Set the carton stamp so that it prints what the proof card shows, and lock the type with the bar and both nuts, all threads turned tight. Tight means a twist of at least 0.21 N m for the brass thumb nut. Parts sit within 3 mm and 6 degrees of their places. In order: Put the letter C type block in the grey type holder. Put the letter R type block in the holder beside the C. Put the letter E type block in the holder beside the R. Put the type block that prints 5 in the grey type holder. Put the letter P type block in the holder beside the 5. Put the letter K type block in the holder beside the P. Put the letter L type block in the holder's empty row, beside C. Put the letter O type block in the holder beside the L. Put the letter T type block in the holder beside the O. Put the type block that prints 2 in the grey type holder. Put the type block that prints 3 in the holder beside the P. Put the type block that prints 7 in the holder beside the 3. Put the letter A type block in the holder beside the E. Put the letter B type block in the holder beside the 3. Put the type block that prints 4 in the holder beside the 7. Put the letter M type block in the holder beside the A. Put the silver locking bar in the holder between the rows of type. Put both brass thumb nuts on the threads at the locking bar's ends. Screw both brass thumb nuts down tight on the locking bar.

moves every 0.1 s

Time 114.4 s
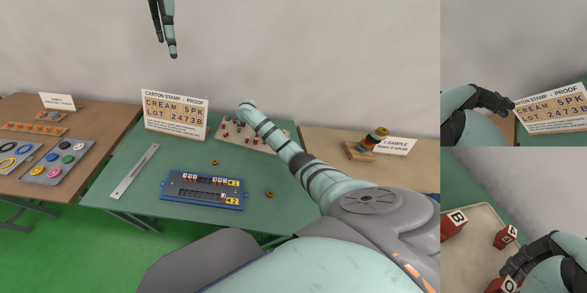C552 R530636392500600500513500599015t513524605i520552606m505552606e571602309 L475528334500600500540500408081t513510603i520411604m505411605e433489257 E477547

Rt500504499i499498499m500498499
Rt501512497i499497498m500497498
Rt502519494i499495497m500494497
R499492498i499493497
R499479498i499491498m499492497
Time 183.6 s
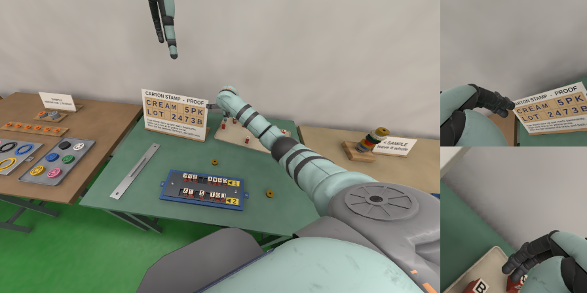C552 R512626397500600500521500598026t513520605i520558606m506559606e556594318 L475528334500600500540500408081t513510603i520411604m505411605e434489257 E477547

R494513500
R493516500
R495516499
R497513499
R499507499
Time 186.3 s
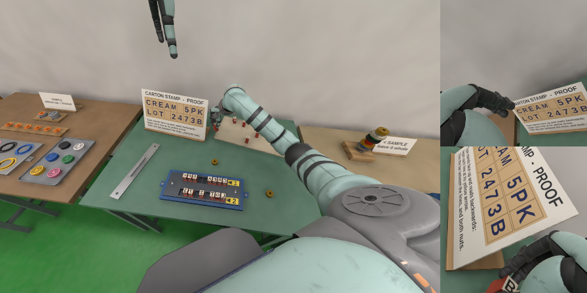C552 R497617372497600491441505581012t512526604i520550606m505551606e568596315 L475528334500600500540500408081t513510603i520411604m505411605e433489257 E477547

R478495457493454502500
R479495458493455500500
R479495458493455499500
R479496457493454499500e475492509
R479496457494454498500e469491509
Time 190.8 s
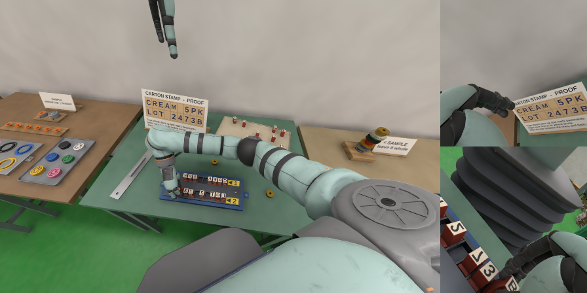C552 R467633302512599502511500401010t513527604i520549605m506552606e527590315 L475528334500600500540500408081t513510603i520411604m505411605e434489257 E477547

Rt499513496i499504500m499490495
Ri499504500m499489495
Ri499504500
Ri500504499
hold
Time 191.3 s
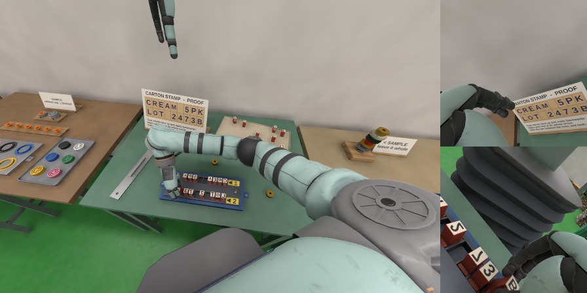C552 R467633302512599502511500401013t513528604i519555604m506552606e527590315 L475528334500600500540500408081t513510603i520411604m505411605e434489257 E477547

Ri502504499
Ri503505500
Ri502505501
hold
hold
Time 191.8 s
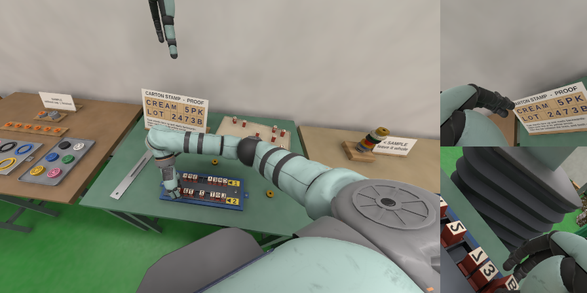C552 R467633302512599502511500401016t513528604i521562604m506553606e528590315 L475528334500600500540500408081t513510603i520411604m505411605e434489257 E477547

R502500499498500504500
R504501500496500508500
R505503501495500510500
R505503501496500510500
R504503500497500506500
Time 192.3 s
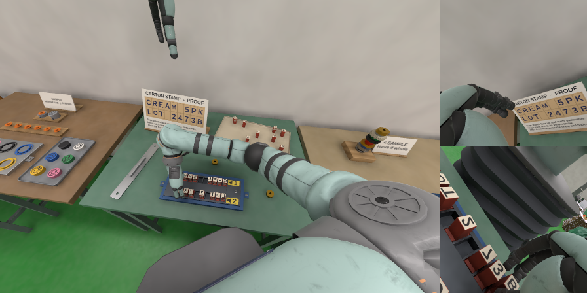C552 R468634302498600496511496401016t513528604i521562605m506553606e534596314 L475528334500600500540500408081t513510603i520411604m505411605e434489257 E477547

hold
hold
hold
Rt499506498m500494498
Rt499500500m500499500
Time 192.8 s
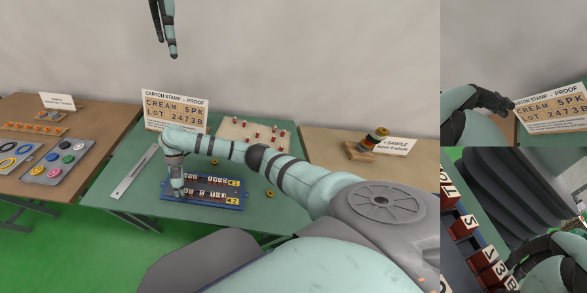C552 R469635302497600494511494401017t513528604i521562605m506553606e535596313 L475528334500600500540500408081t513510603i520411604m505411605e434489257 E477547

Rt500499500i500501500m500501500
Rt500499500i500502500m500502500
Rt500499500i500503500m500502500
Rt500499500i500502500m500502500
Ri500499500
R500499499i500497500
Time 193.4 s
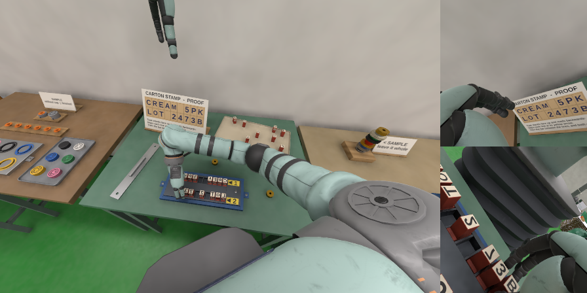C552 R469635302497600494511494401022t513525604i521564605m506556606e535596313 L475528334500600500540500408081t513510603i520411604m505411605e434489257 E477547

R499494499i500496500
R498483499i500496500
R494472499t500497500i500496500m500502500
R488464500t499496500i499497500m500503499
R480458501i499499500
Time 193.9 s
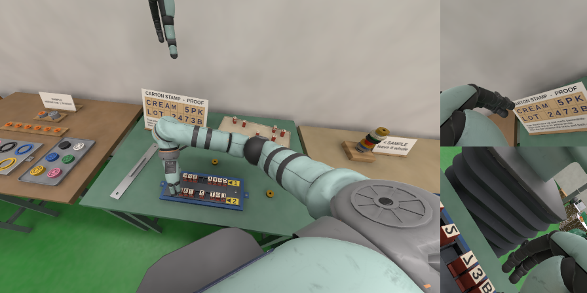C552 R466624303497600494512495401022t513523604i521558605m506557606e532590317 L475528334500600500540500408081t513510603i520411604m505411605e434489257 E477547

R473454502t500497500e471468506
R471455502i499501501m499501500
R473458501t500499500m499500500
R478464500
R483472500
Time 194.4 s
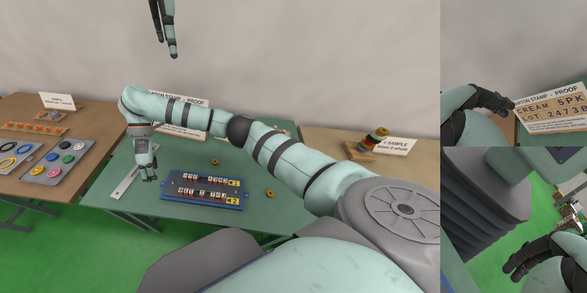C552 R452602304497600494512494401026t513520604i520559605m505559605e518571319 L475528334500600500540500408081t513510603i520411604m505411605e434489257 E477547

R490482500
R496492500
hold
hold
hold
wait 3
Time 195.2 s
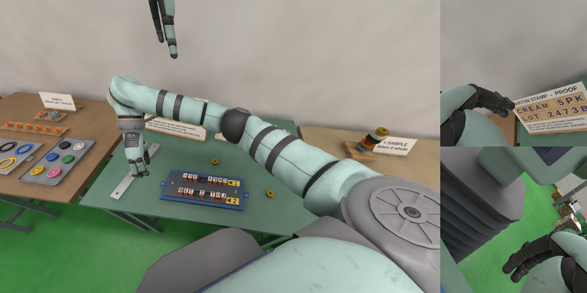C552 R449597304497600494511494401026t513520604i520559606m505559605e514568318 L475528334500600500540500408081t513510603i520411604m505411605e434489257 E477547

R502499499
hold
hold
R500498499
B498496500
B491486500
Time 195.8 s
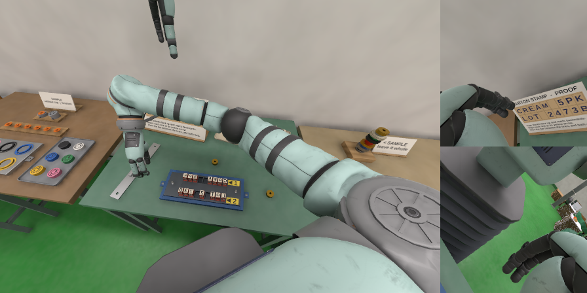C552 R449598304497600494511494401026t513520604i520559606m505559605e515568318 L475528334500600500540500408081t513510603i520411604m505411605e435489257 E477547

B483473500
B477462500
B474457500
B475460500
B480468500
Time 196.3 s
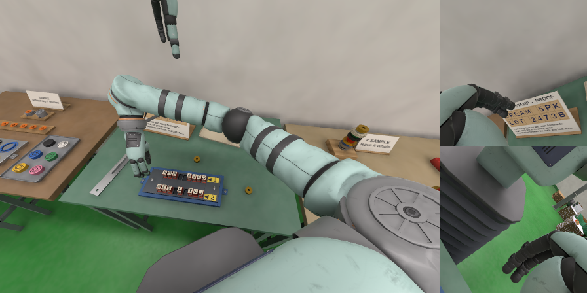C552 R449597304496600494512495401026t513520604i520559606m505559605e513568319 L476527334499600500540501408081t513510603i520411604m505411605e432489257 E477547

B489481500
hold
hold
hold
hold
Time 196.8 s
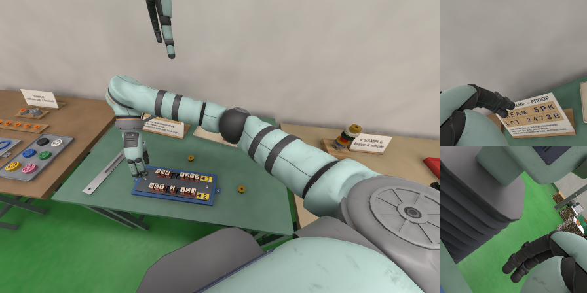C552 R449598304497600494511494401026t513520604i520559606m505559605e516567318 L475528334500600500540500408081t513510603i520411604m505411605e435489257 E477547

hold
hold
hold
hold
hold
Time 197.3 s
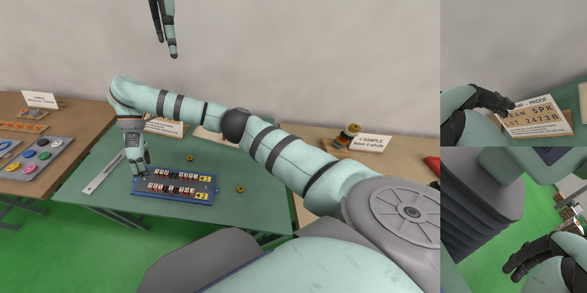C552 R449597304496600494511495401026t513520604i520559606m505559605e514568319 L475528334499600500540500408081t513510603i520411604m505411605e433489257 E477547

hold
R501501499 L501501498
R502507499e501503504 L502507499e499509503
R502516499e501510508 L502516500e499517504
R501523500e501518509 L500523501499500500500e497522505
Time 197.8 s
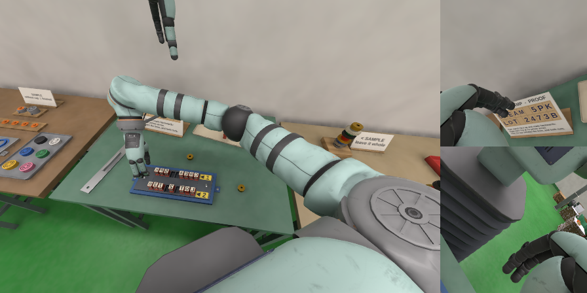C552 R449598303497600494512495401026t513520604i520559606m505559605e515566319 L476529333500600500540500408081t513510603i520411604m505411605e434489257 E477547

R500524501499500500500e501519508 L499524501e496522505
R499519500e500518508 L499520499e496519504
R500514498e500516509 L501514496e497518502
R501507497501500500500e501511510 L502506495501500500500e499515500
R502500497 L502499496
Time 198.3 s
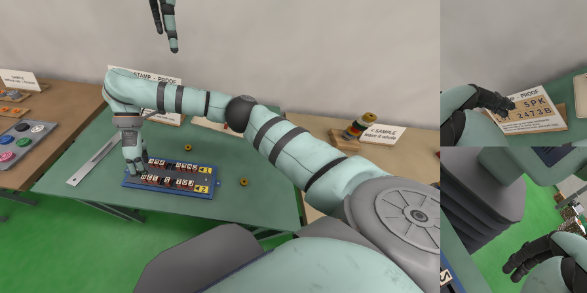C555 R452596298497600494511494401026t513520604i520559606m505559605e519563318 L478526327500600500539500408081t513510603i520411604m505411605e435486252 E477547

hold
hold
hold
L500500499
hold
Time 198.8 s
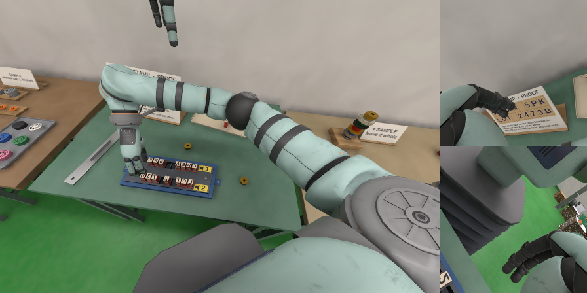C555 R452595297497600494511494401026t513520604i520559606m505559605e519562319 L479525327500600500539500408081t513510603i520411604m505411605e435486252 E477547

Re497511496
Re496519493
Re496515493
hold
hold
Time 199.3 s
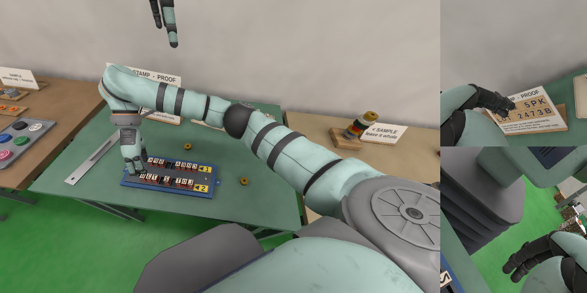C555 R452595298497600494511494401026t513520604i520559606m505559605e518568316 L479526327500600500539500408081t513510603i520411604m505411605e435486252 E477547

hold
hold
R500487503
R500476509500503500500
R500477526500512501500
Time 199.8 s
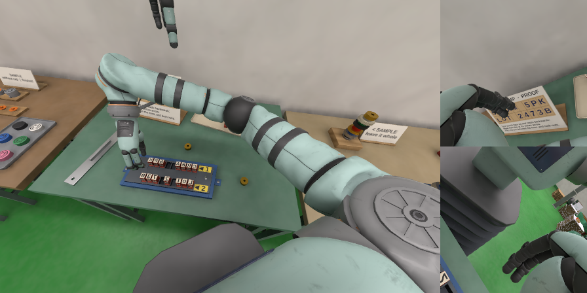C555 R452589301496600494507494400026t513520604i520559606m505559605e518564317 L479526327500600500539500408081t513510603i520411604m505411605e435486252 E477547

R500483545501521501500
R504491556501528502500
R508496561501534502500
R512499562502538502500
R515501560502540502500
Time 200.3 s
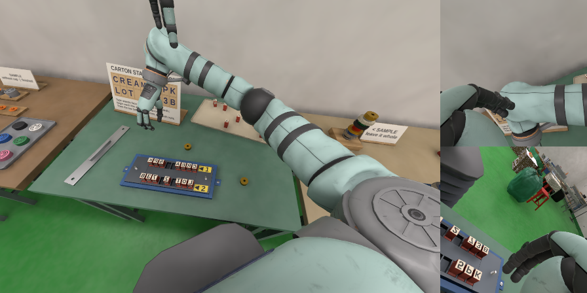C555 R455586333491600499449495414026t513520604i520559606m505559605e528562323 L479526327500600500539500408081t513510603i520411604m505411605e435486251 E477547

R520502558503542502500
R524503556503544501500
R527504552503545501500
R530504549504545500500
R534504545504545500500e538507501
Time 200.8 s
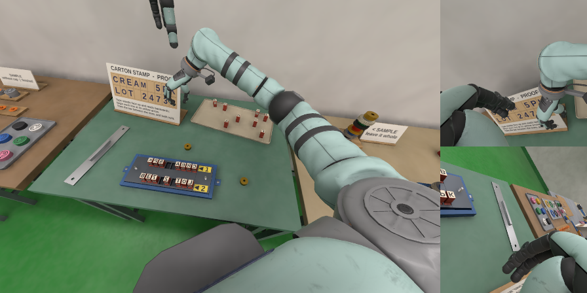C555 R469589363495599511402497479026t513520604i520559606m505559605e549565326 L479526327500600500539500408081t513510603i520411604m505411605e435486251 E477547

R537504541504545500500e536506499
R541504537503545499500
R544505533503544498500
R547505529503544498500
R550505526503544498500
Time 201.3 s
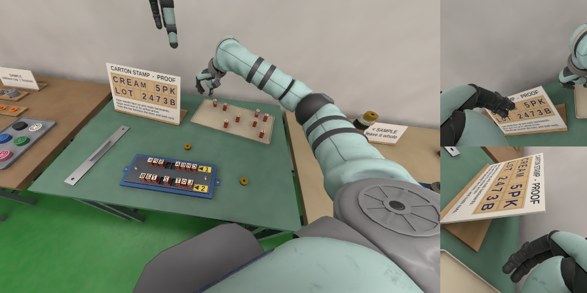C555 R493592383508599514419498559026t513520604i520559606m505559605e568565325 L479526327500600500539500408081t513510603i520411604m505411605e434486252 E477547

R553504522502544497500
R556505518501545497500
R559506513501543497500
R561506509501542497500
R561506505500539496500
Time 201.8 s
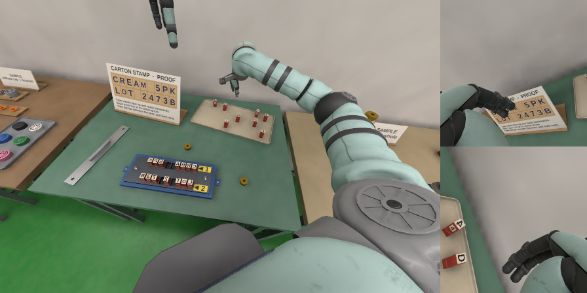C555 R526596392520598503488499599026t513520604i520559606m505559605e579562323 L478526327500600500539500408081t513510603i520411604m505411605e434486252 E477547

R562507501499537496500
R559510497499532497500
R552513494499526498500
R536519494499517498500
R519521495
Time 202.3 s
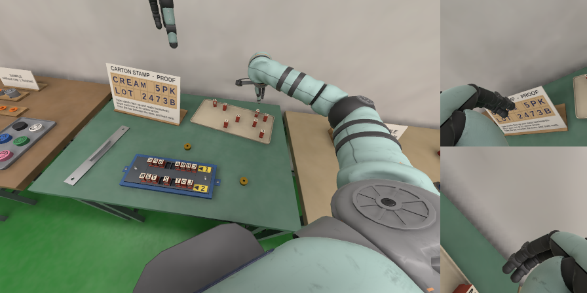C555 R552604390522597492534500594026t513520604i520559606m505559605e587562319 L478526327500600500539500408081t513510603i520411604m505411605e434486252 E477547

R507513497500502499500
hold
R499498498
hold
hold
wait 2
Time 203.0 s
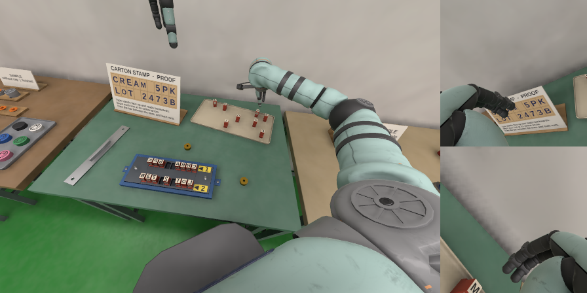C555 R553607390523597491535500594026t513520604i520559606m505559605e589563319 L478526327500600500539500408081t513510603i520411604m505411605e434486252 E477547

R499497498
hold
hold
hold
R499498499e498494502
Re499483503
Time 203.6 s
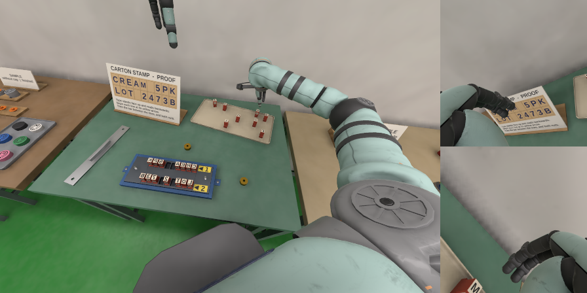C555 R553606390523597492535500594026t513520604i520559606m505559605e589562319 L478526327500600500539500408081t513510603i520411604m505411605e434486252 E477547

Re499476504
Re498474504
Re495474504
Re494475503
Re493477503
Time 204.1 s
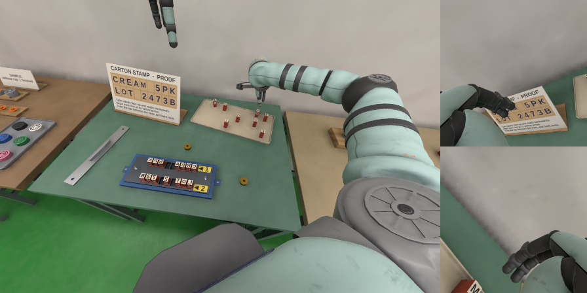C555 R553606390523597492535500594026t513520604i520559606m505559605e588548320 L478526327500600500539500408081t513510603i520411604m505411605e434486251 E477547

R499498498e491477503
Re491479502
hold
hold
hold
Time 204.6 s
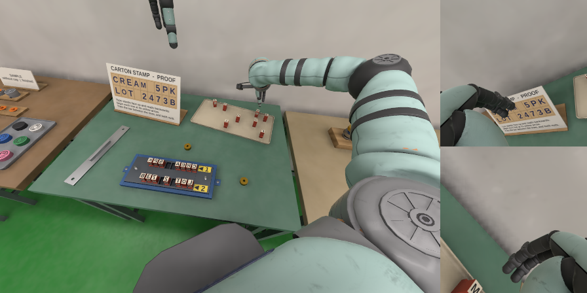C555 R553606390523597491535500594026t513520604i520559606m505559605e585540321 L478526327500600500539500408081t513510603i520411604m505411605e434486252 E477547

R499504499
R499511499
R498518499
R499522499
R500521498
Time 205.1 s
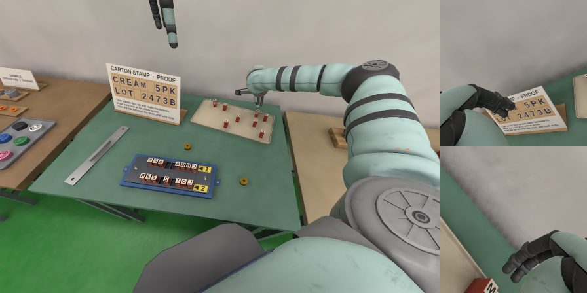C555 R552614390523597491535500594026t513520604i520559606m505559605e584544322 L478526327500600500539500408081t513510603i520411604m505411605e434486252 E477547

R501516498e495508503
R501508498e496503502
hold
hold
hold
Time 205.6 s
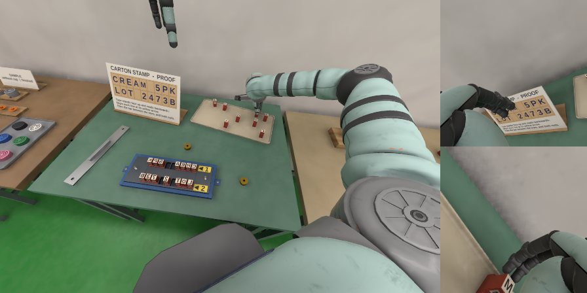C555 R553619390523597491535500594026t513520604i520559606m505559605e583545322 L478526327500600500539500408081t513510603i520411604m505411605e434486251 E477547

Rt500502500i500497500m500497500 L492499499
R500496499t500505500i500494500m500495500 L483499501
R499485499m500495500 L474499502
R497472497t500504500i500494500m500495500 L467499502
R489464490499500499500t500503500i500494500m500495500 L464498502
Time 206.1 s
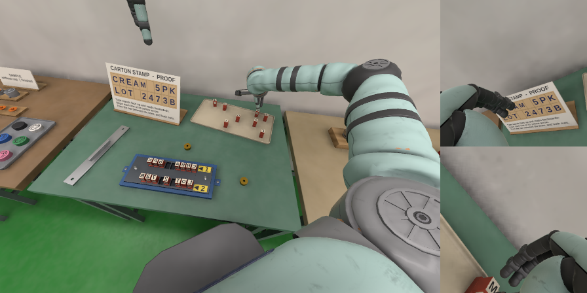C555 R552612389523597491535500594014t513525604i520552606m505552605e584542321 L466526329500600500539500408081t513510603i520411604m505411605e427486250 E477547

R478462480498499498500t500504500i500494500m500495500 L462498502
R465471470497498497500i500494500m500495500 L461499503
R454483463496498497500t500504500i500494500m500495500 L462499504
R449490459495498496500t500504500i500494499m500495500e469488509 L463499504
R449492458494497495500t499504500i500496499m500495500 L466499503
